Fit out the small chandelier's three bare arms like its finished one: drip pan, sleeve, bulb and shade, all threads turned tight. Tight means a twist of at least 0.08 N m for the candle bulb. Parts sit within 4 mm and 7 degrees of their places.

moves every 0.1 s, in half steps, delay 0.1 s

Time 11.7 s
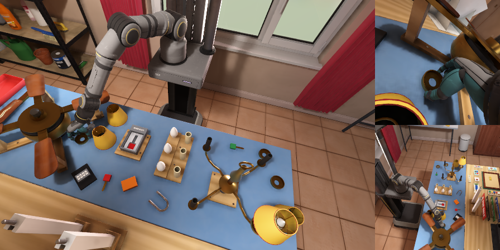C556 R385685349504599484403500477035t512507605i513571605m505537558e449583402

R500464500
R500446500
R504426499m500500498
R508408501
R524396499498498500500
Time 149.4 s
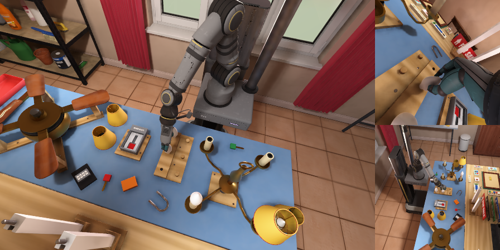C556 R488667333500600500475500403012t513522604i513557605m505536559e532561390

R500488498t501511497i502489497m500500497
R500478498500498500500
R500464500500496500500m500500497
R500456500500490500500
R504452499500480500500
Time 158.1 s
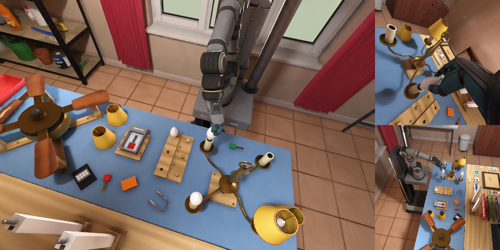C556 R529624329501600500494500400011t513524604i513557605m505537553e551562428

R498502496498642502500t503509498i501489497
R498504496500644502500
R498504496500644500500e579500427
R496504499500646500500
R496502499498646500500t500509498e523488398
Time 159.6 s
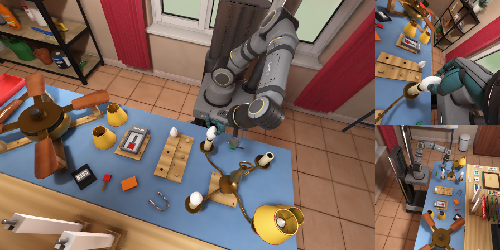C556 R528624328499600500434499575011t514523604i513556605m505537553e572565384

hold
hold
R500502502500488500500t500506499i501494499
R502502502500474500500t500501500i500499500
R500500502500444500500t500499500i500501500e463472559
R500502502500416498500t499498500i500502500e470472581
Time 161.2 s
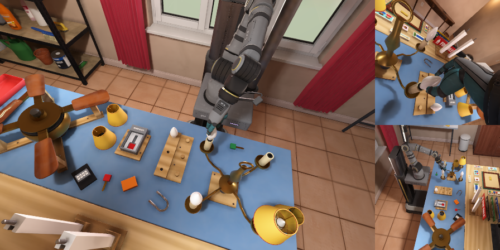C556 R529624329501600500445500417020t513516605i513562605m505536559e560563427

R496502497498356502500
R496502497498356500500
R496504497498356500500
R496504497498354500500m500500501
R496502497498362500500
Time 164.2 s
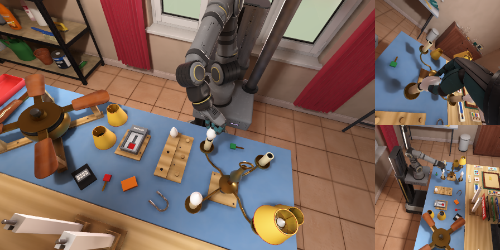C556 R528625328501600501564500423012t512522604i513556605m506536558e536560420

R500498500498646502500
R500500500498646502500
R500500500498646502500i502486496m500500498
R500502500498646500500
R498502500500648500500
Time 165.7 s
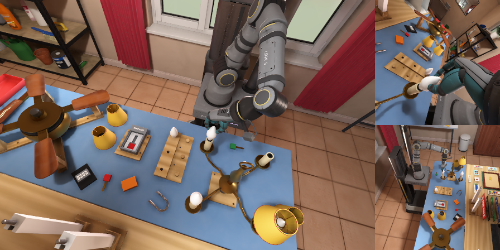C556 R529624329499600499416499554011t513523604i514556605m506537553e566561391

R500504498502550498500
hold
hold
hold
hold
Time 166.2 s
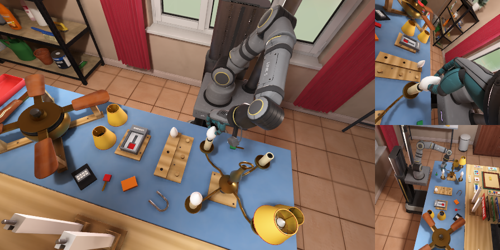C556 R529624329499600500435499576011t514523604i514556605m506537553e570564384

R500502500500488498500t501508498i501490497
R498502500500474500500t500503499i500496499
R498500502500454500500t500499500i500501500
R498500500502438500500
R498502500502426500500t500498500i501502500e452476569
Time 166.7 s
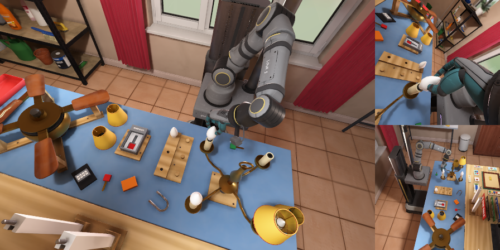C556 R529624329499600499424499565013t514522604i513557605m506537553e566561390

R498504500502414500500t499498500i500502500e489488574
R498504500502404500500t499495500i500505500m500500501
R498500500502394500500t499495500m500499505
R500498500500382498500t499496500m500500505
R498496500498372498500t499499500i499501500m500500505
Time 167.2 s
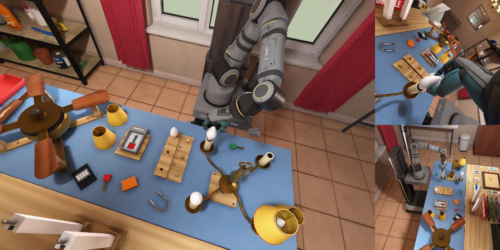C556 R528625329499600500400499508020t513517604i513562606m506537555e570561407

R498496500498368500500m500500505
R498496498498366500500
R498498498498366500500m500500503
R498498498498364500500
R496500499498364502500
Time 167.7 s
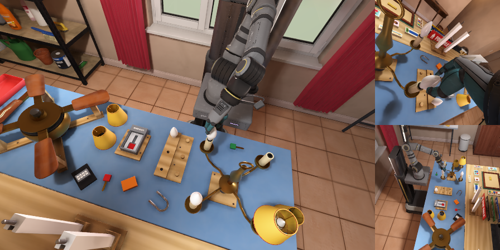C556 R529625329501600500433501426021t513516604i512563606m506537562e563563426

R496500499498364502500
R496502497498366502500
R496502497500366500500
R496502497500364500500
R496502499500364500500
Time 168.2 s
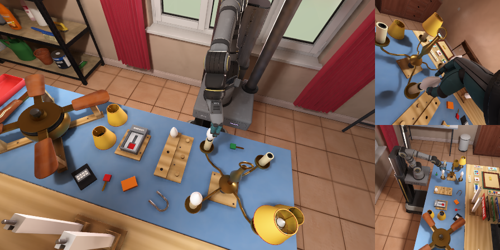C556 R529624329501600501529500404021t513516604i512563606m506537562e539562426

R496502499498364500500
R498502498496378501500
R498500496496404501500
R498500498498428500500
R498498498500444500500
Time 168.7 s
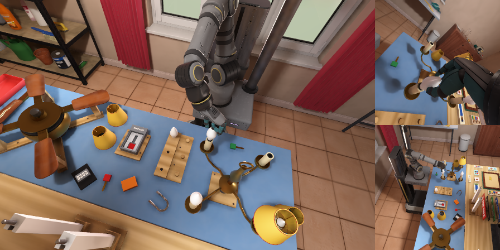C556 R528625329501600500586499449021t513516604i512563606m506537562e533559408

R500494500498450500500e507498449
R500494498498440500500e444516473
R500498500500424500500
R498506498502410500500
R498508498502408502500
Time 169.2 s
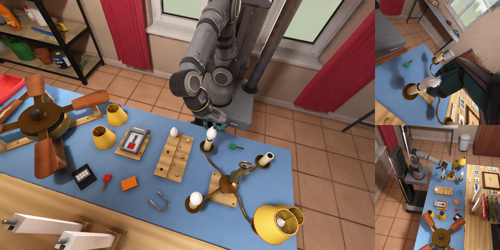C556 R529624329501600499600499490021t513516604i512563606m506537562e524562400

R499506496502418502500
R500504498500444500500
hold
R500500500500490500500
hold
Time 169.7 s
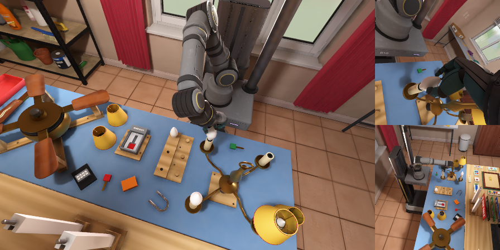C556 R528625329501600500594499533021t513516604i512563606m506537562e514568393

hold
Ri500498500
R500500500500504500500t500506500i500494500
R500500500500508500500t500510500
R500500500500522500500i500494500e518488512
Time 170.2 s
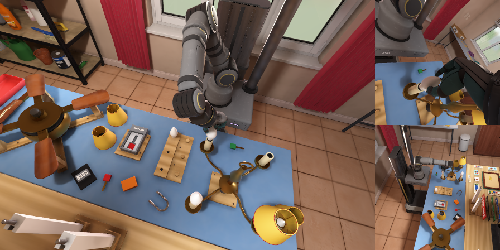C556 R528625329500600500595500532015t513520604i513558606m506537562e515567394

R500500498500538500500t500499500i500495500
R500500498500564500500t501503499i501494499
R500498500500588500500t501508498i501490497m500500498e585456547
R498498500500598500500t502513497i502488496m500500497e603456549
R498502498500596500500e587468551
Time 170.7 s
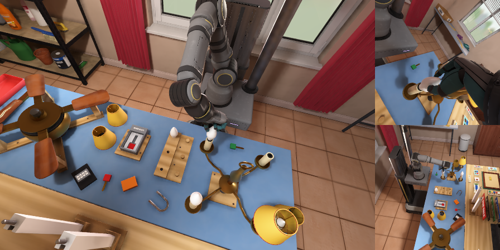C556 R529624329500600500599500489012t513522604i513555605m506537560e526561401

R498506498502588500500t501512497i501488497m500500497
R496504499502588498500t501510498i501491498m500500497
R496504501500604498500t501511497i501489497
R496504501500622500500t501512497m500500497
R496502501500636502500
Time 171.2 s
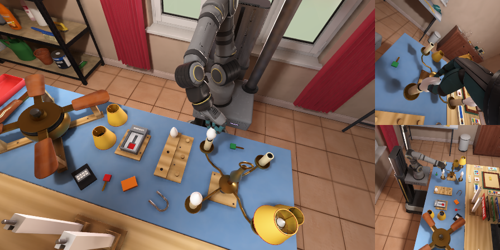C556 R529624329501600501570500428011t513523604i512555605m506537556e532561417

R496502501498642502500m500500498
R496502501498644500500i502487496m500500498
R496502501498644500500
R496504501498644500500
R496504501498644502500
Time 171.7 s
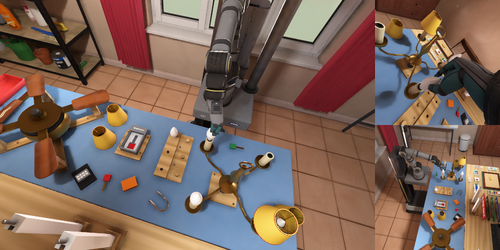C556 R529624329501600500479500402010t513524604i512556605m506537554e552563429

R496504502500644502500
R496504502500644502500
R496504502500646502500
R496504502500646502500
R496504502500646502500t499509497m500501499
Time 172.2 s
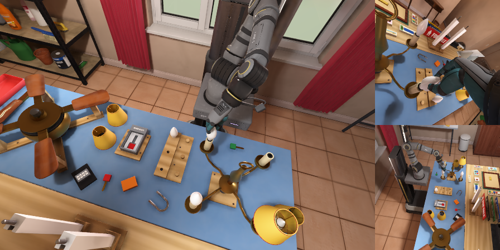C556 R529625328501600500407501464010t514524604i512556605m506537554e571563415

R498504502500638502500
R498504502500612502500
R501502504500582502500
R501502504500558502500
R501500504500548500500
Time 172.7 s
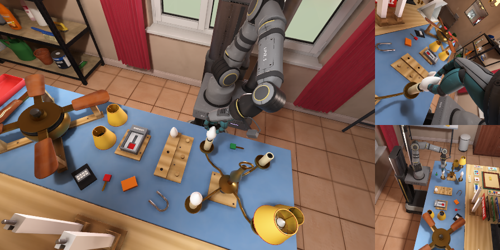C556 R528625328500600500407500536011t514523604i513555605m506538553e561559397

R500500502500544500500
R500500502500546500500
R500502502500558502500
R502504500502564500500
R502504500502548500500
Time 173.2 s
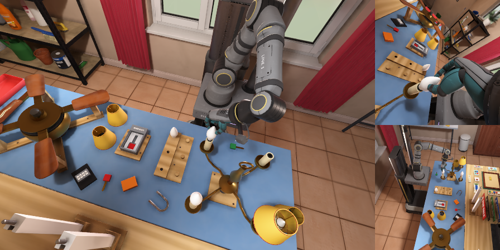C556 R528625329499600499426500567012t514522604i513555605m506538553e564561389

R500504500502528500500
hold
hold
hold
R500502502502488500500t499510498i502489498
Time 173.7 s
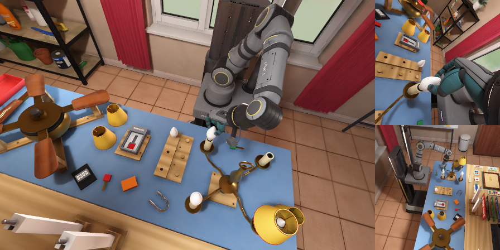C556 R528625329500600500435500576012t513522604i513555605m506538553e568563385

R500502502502476500500t499505499i501495499e479488525
R500502502500460500500t500499500i500501500
R500502502500450502500
R501502504502442502500t499498500i500502500e384472553
R498502502502438502500t499498500i500502500
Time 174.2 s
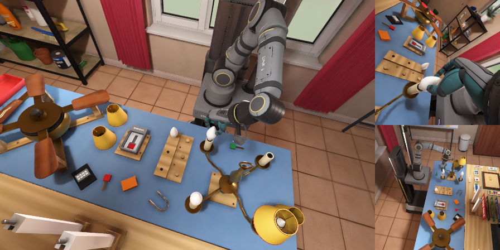C556 R529625329500600500418500557015t514520604i513557605m506538553e559559392

R498502500502436500500t499497500i500503500
R498502496500422500500t499497500
R498500496498402500500
R498498496498382498500t499500500i500502500m500499503e328562555
R498496498498372498500t499500500i500502500m500499506
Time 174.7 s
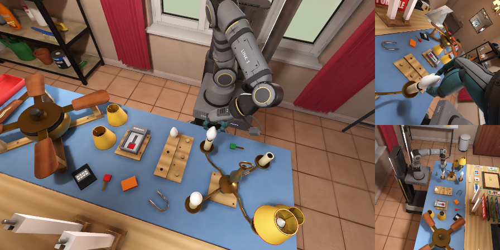C556 R528626329500600501400500502020t513517604i513560605m506538553e522563401

R498496498498366498500i500502500m500498506
R498496498498366500500i500502500m499499506
R498498498498364500500m499500504
R500498498498364500500m500501503
R500500498498364500500e420638555
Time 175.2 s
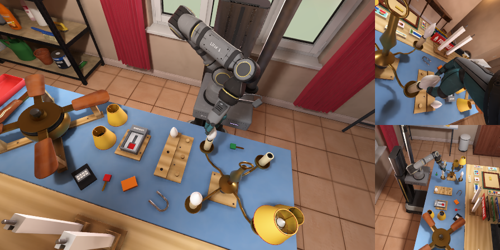C556 R528625329500600501439501421020t513517604i513562605m505536561e496585415

R498498498498364500500m500500501
R498498498498364500500
R498498498498364500500
R500500498498364500500e463620450
R500502498498364500500
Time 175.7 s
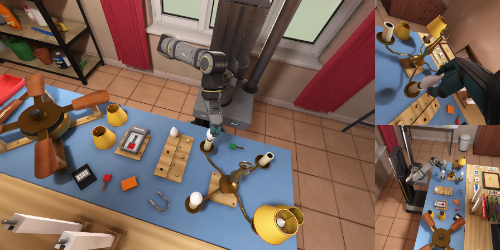C556 R528625329500600500528500404020t513517604i513562605m505536562e485611416

R499502496500364500500
R500500498500362500500e492556392
R500500498500374500500
R502502498500396498500
R500502498500426500500
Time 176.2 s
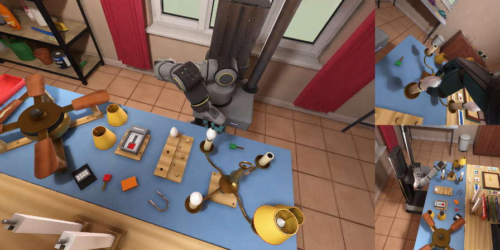C556 R528625329500600500592500461020t513517604i513562605m505536562e483623397

hold
R500498500500482500500
hold
hold
hold
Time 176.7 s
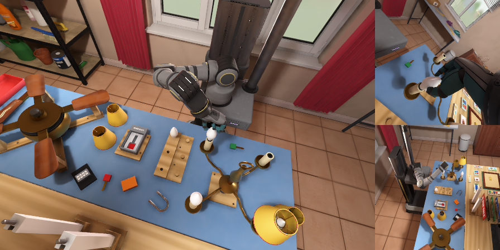C556 R528625329501600500598499479020t513517604i513562605m505536562e483623393

R500500498500504500500t500502500i500498500e497466527
R500500498500508500500t500508500i500492500e498464529
R498500500500522500500t500501500i500497500e497474537
R500500500500540500500t500505499i500495499m500500499
R500500500500572500500t500502500i500501500m500500501
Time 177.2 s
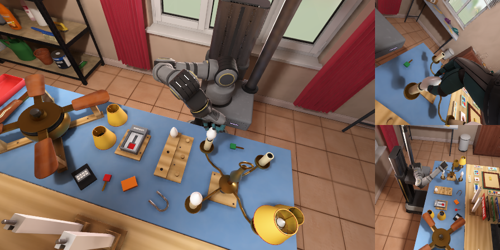C556 R528625329501600501595499469015t513520604i513559605m505536562e483618398

R498500500500602500500
R498500500500622500500t500499500i500499500m500500501e512454609
R498500500498632500500t501503499i501494499m500500499
R500500500498636500500t501507498i501489497m500500497e537416598
R500502500498638500500t501510498i501487497
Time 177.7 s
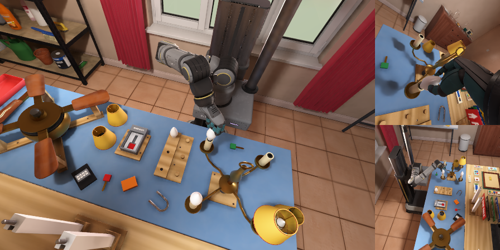C556 R528625329500600500544500410011t513524603i513559605m505536561e486608418

R498502500498638500500t501508498m500500497
R498502500500636500500i501488497m500500497
R498502500500636500500
R498502500498638500500t500507498m500500497
R498502500498640500500t499507498
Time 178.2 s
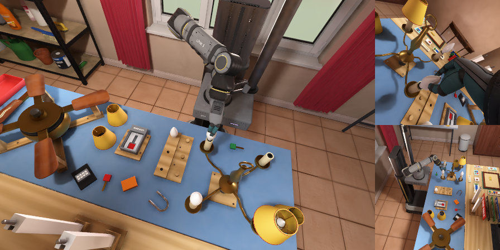C556 R528625329500600500453501412010t514525603i513558605m505536557e502580423

R498502500498640502500m500500497
R498502500500640502500e611408407
R498502502500638502500
R498502502500638502500t498509498m500501498
R498502502500638502500
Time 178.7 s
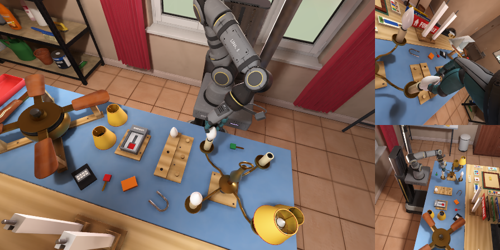C556 R528625329501600500401501487011t514523604i513556604m505537554e525562406

R500500502500632502500i501491498
R500500502500624502500
R500500502500610502500e657510419
R500500500500592502500
R500502500500562500500
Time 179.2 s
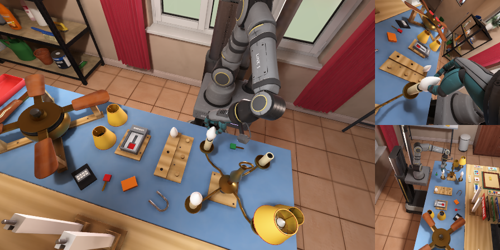C556 R528625329499600499424500565012t512521604i513554604m505537553e557559390

R502502500502534500500t501511497i501494498
hold
hold
hold
hold
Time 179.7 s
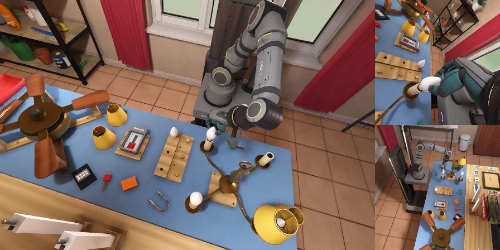C556 R528625329499600500435499576012t511522604i514555604m505537553e562561386

R498500500500500500500
hold
Rt503511498i500494499
hold
R498500500502494498500t502507499i500496499
R500502500502484498500t500501500i500499500
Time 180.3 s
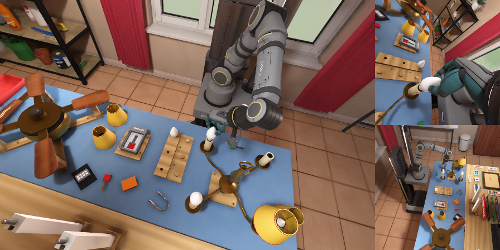C556 R528625329498600500435499576012t511521604i513555605m505537553e562561386

R500502502502462498500t500499500i501501500
R500502502502424498500t500499500i501502500
R500502502502392498500t500498500i501502500e347480582
R502502500502370498500i500502500
R502500498500362498500t499500499e299526585
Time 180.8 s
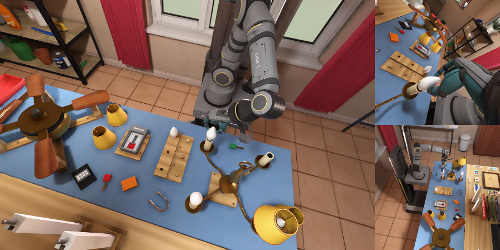C556 R528626329500600501406499534017t512517604i514557605m505537553e543558397

R501498496498358498500
R501496496498358500500i500501500m500500501
R500496498496360501500i500501500e350590588
R500498498498360500500
R500498498498360500500m500500501
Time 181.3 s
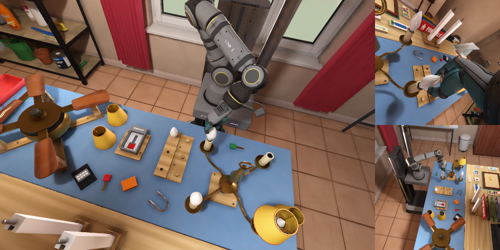C556 R528626329500600500419500441018t511518603i513560605m505537554e509572414

R500498500498360500500
R500498500498360500500t500499501
R500500500498360500500i500498500
R500500498498360500500
R500500498498360500500i500497499e444634455
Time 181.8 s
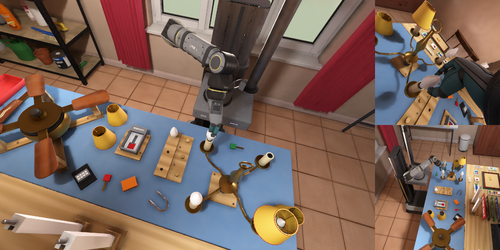C556 R528625329500600500513500401019t511517604i513560605m505537554e489600422

R498500498500360500500
R498502500500358500500e468598405
R498502500500358500500i500497500
R500502500500358498500i501497500
R500502498500358500500e503508387
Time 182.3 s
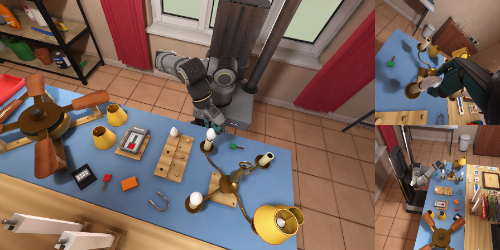C556 R528625329500600501584500446019t511517604i513559605m505537554e483619404

R500500498500364500500e512464406
R500500498498380500500e517434431
R500498500498408498500e518430455
R498498500498444498500
hold
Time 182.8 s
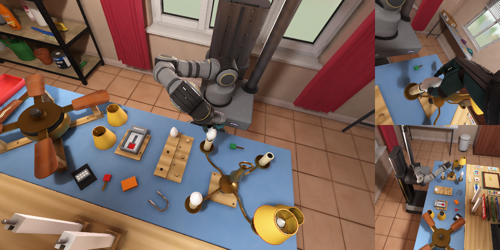C556 R528626329501600500598499520018t511517604i514557604m505537554e485610390

R498498500500490500500i500501500
hold
R500500498
Rt502502500i499502501m500499508
R500500498500504500500t502505500i499498501
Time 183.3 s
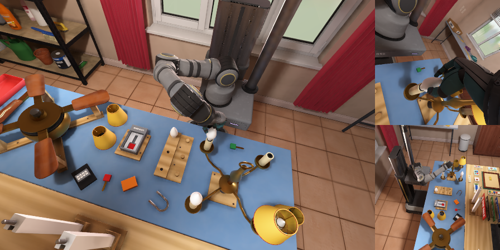C556 R528625329501600500597499524018t511517604i514559605m505537556e486609389

R500500500500508500500
R500500500500520500500t501505500i500495500
R500500500500534500500t501504500i500499500
R500500500500562500500i500495499
R500500500500590500500t501509498i501490497m500500498
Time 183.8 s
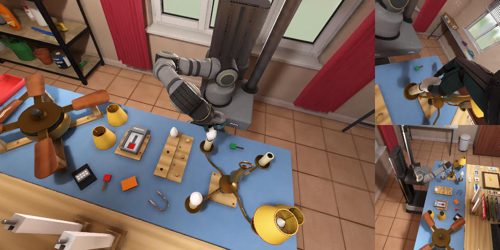C556 R528625329500600500600500507013t512522605i513558606m505536562e485608394

R500500500500610500500t501513496i502484495m500500497
R500500500500620500500t501514496i502484495e514464621
R498500500500626500500t502514496i502484495m500500497
R498500500500628500500m500500497
R498502498500628498500
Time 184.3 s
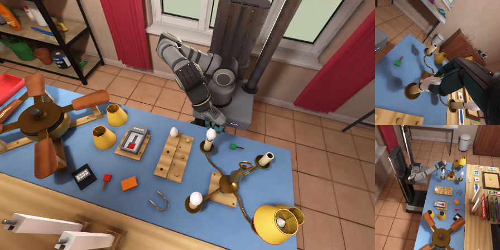C556 R529625329500600500574501433010t512524604i513556605m505536558e488600417

R498502498498626498500m500500497
R496502499498626498500e605392577
R496502501498626500500
R496502501500614500500t500512496m500501498
R496504501500598500500
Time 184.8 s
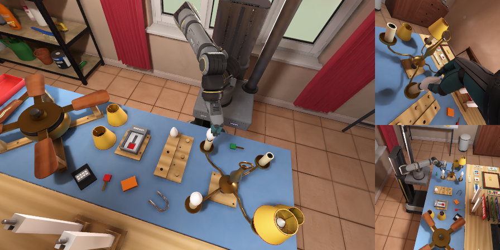C556 R529625329500600500497500400010t514525604i513557605m505537555e509579432

R496504501500568500500
hold
hold
hold
R496502502
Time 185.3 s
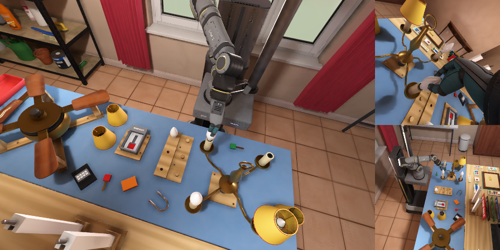C556 R529625329500600499468499405010t514524604i513557605m505537553e518571431

hold
R498500500500500500500
hold
hold
hold
R498500500t498512497i502482495
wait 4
Rt499508498i502490497
Rt500501500i500498500
Rt500499500i500501500
Rt500498500i500501500
Rt500498500i500501500
Rt500497500i500502500
Rt500493500i500506499m500499503
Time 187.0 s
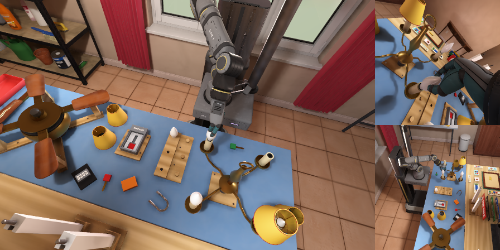C556 R529625329500600499468499405015t513521604i512560606m505537553e518571431

Ri500506499m500500505
Rm500499506
Ri500501500m500500505
Ri500499500m500500504
Rm500500503
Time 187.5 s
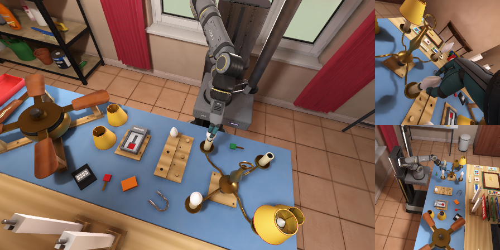C556 R529625329500600499468499405023t513515604i512564605m505536561e518572431

hold
hold
R498500500500490500500t499501500
R496502501502476500500t500506500i501495500
R496502501502450500500t499501500i500498500
R496500501502426500500t500505500i500495500
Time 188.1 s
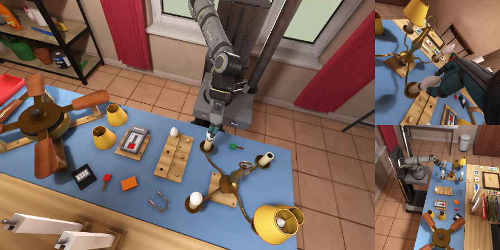C556 R529625329500600500479500402018t513518604i513561605m505536562e515574432

R498500500500408500500t500498500i500501500
R498500500500402500500
R500502498500410500500
R500502498500426500500
R500502498500450500500
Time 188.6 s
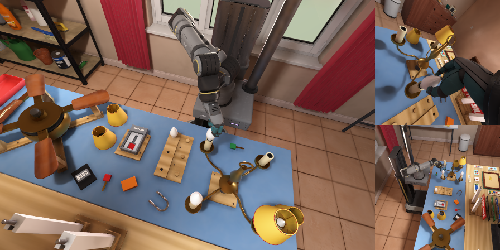C556 R528625329500600500538500408021t513516604i513562605m505536562e496591427

hold
hold
hold
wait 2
R500500498500504500500t500505500i500495500
R500500498500510500500t500510500i500490500
